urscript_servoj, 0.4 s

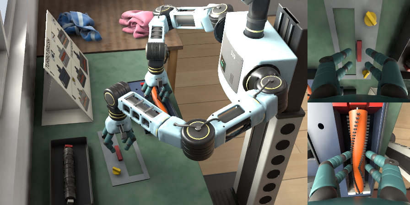R joints 64 48 -75 128 -103 98 71, 341 -134 845, -6 0 -100, -99 -11 6, 30, tips 19 -23 130, 19 23 131, -19 23 131, -19 -23 130. L joints 78 28 -81 84 -101 91 60, 522 109 852, 0 0 -100, 99 10 0, 30, tips 19 23 131, 19 -23 131, -19 -23 131, -19 23 131. Torso joints 633. Base. Camera 629 1159 1905, -16 -76 -63, -98 18 4
servoj([1.1206, 0.8409, -1.3106, 2.2398, -1.8001, 1.7023, 1.2423]) # right
rq_move(187) # right
set_thumb([0.019, -0.023, 0.130]) # right
set_index([0.019, 0.023, 0.131]) # right
set_middle([-0.019, 0.023, 0.131]) # right
set_ring([-0.019, -0.023, 0.130]) # right
servoj([1.3571, 0.4961, -1.4201, 1.4682, -1.7667, 1.5926, 1.0558]) # left
rq_move(187) # left
set_thumb([0.019, 0.023, 0.131]) # left
set_index([0.019, -0.023, 0.131]) # left
set_middle([-0.019, -0.023, 0.131]) # left
set_ring([-0.019, 0.023, 0.131]) # left
set_torso([0.633])
set_base([0.000, 0.000, 0.0000])

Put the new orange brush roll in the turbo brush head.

servoj([1.1182, 0.8302, -1.3228, 2.2352, -1.8184, 1.7076, 1.2501]) # right
rq_move(221) # right
set_thumb([0.019, 0.001, 0.120]) # right
set_index([0.019, -0.017, 0.107]) # right
set_middle([-0.019, -0.017, 0.107]) # right
set_ring([-0.019, 0.016, 0.108]) # right
servoj([1.3569, 0.4958, -1.4201, 1.4671, -1.7666, 1.5924, 1.0551]) # left
set_base([0.000, 0.000, -0.0002])
